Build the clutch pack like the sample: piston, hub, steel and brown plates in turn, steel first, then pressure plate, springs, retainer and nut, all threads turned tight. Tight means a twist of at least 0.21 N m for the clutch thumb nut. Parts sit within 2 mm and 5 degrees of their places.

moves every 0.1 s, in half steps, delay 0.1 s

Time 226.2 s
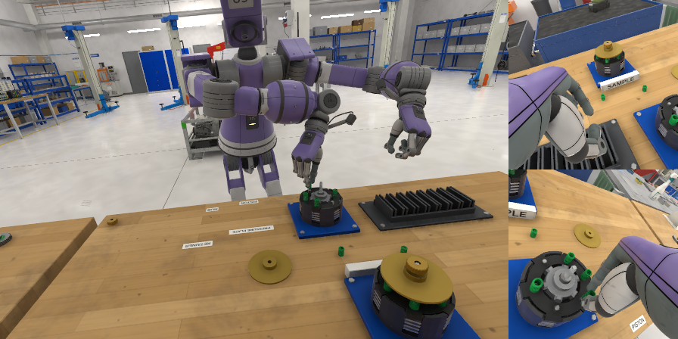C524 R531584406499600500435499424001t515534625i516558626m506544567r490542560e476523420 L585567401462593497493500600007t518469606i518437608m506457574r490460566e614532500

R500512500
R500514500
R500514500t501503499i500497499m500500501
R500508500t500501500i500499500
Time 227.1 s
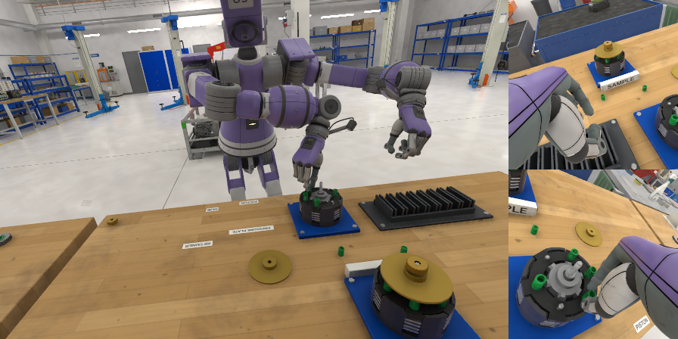C524 R531587406498600499435498424005t515532625i516560626m506544567r490541560e476525420 L585567401462593497493500600007t518469606i518437608m506457574r490460566e614532500

Rm500499503r500499503
Rt500498500m500498504r500499505
Rm500499504
Rr500500503
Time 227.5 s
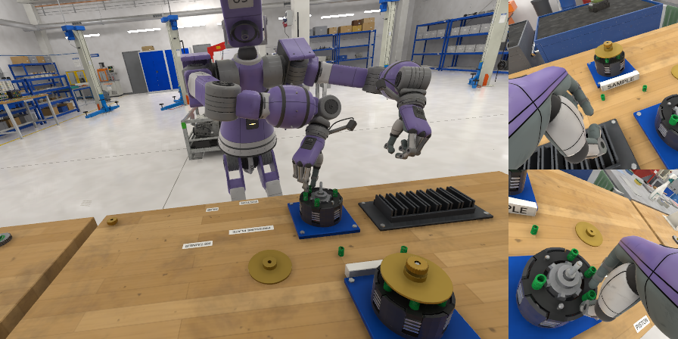C524 R531587406498600499435498424011t515528625i515565626m506542571r490540564e476525420 L585567401462593497493500600007t518469606i518437608m506457574r490460566e614532500

Rm500500502
Rm500501502
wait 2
R500476500m500501501
R502450498500498500500
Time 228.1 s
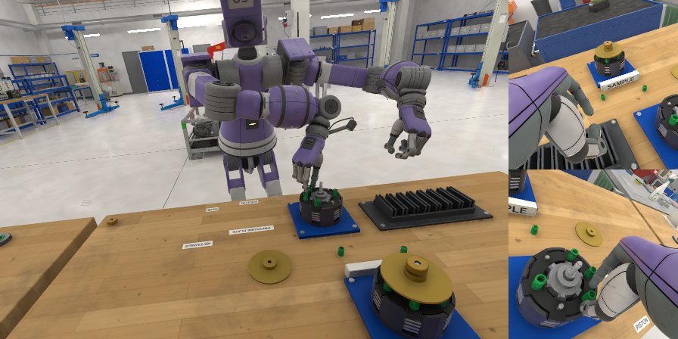C524 R531586406498600499435498424011t515528625i515566626m506543573r490540566e476524420 L585567401462593497493500600007t518469606i518437608m506457574r490460566e614532500

R503422490500494500500
R506414479502486502500t500499500i500501500e491442493
R508434463500476502500t500497499i500502499e487440493
R511462451500468500500t500497500e483444494
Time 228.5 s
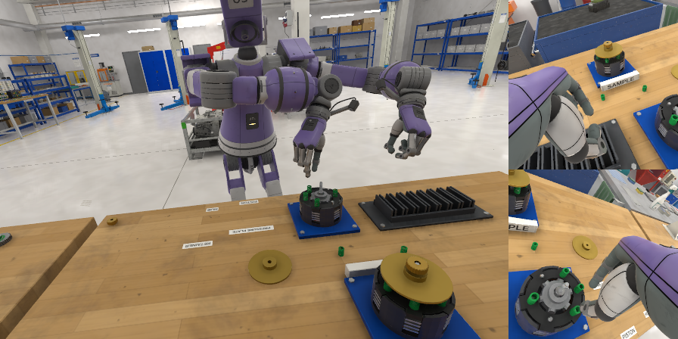C524 R532570402498600499442498419013t515527625i515566626m506543574r490540566e474514419 L585567401462593497493500600007t518469606i518437608m506457574r490460566e614532500

R512496444502462500500t500498500e477470492
R512516442502462500500e477492492
R512532440500462498500e477514490
R512536444500462498500e477524490
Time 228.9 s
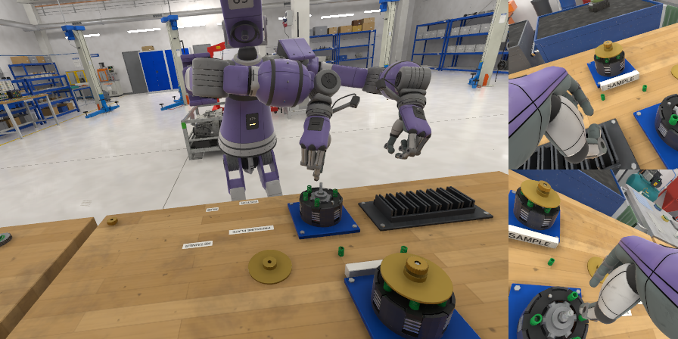C524 R535572390498600500465499406015t515525624i515568625m506544574r490540566e470511417 L585567401462593497493500600007t518469606i518437608m506457574r490460566e614532500

R512542444500460498500
R512540442500460498500
R512540442500462498500
R512542444500462498500
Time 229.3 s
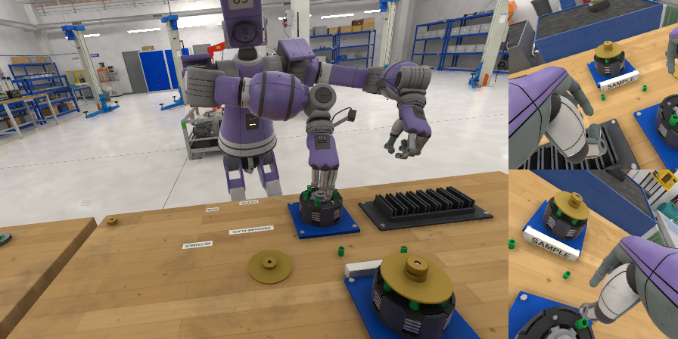C524 R537580379498600500492500400015t515525624i515568625m506544574r490540566e466516416 L585567401462593497493500600007t518469606i518437608m506457574r490460566e614532500

R512542444500462498500
R512544442500462498500
R512544444500464498500
R511544451500466498500e507526505
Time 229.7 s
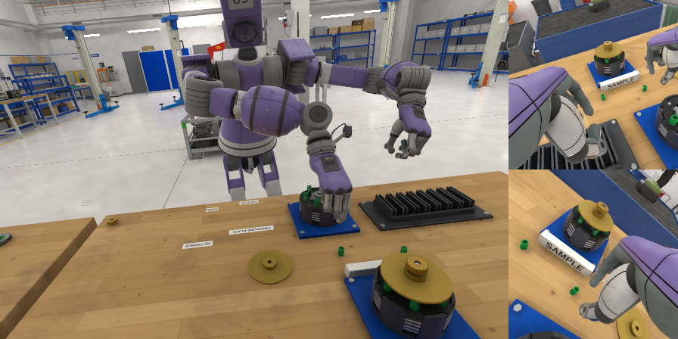C524 R539588367499600500519500402015t515525624i515568625m506544574r490540566e465522416 L585567401462593497493500600007t518469606i518437608m506457574r490460566e614532500

R508542463500474498500
R505536475500482498500
R503528488
R501510494500496500500
